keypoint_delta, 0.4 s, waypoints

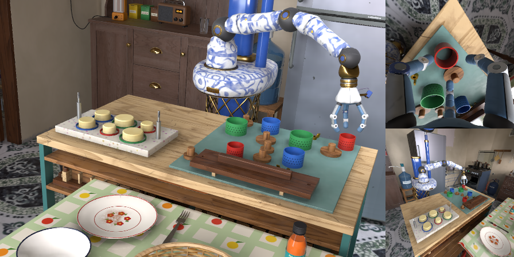R 603 606 1592, 10 98 -18, -18 -16 -97, 71, tips 0 -44 146, 38 22 146, -38 22 147. Base. Camera 698, 2 38 93, 100 -6 0

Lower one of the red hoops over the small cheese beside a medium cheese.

R509507497501501505501500496t500500500i500500500m500500500
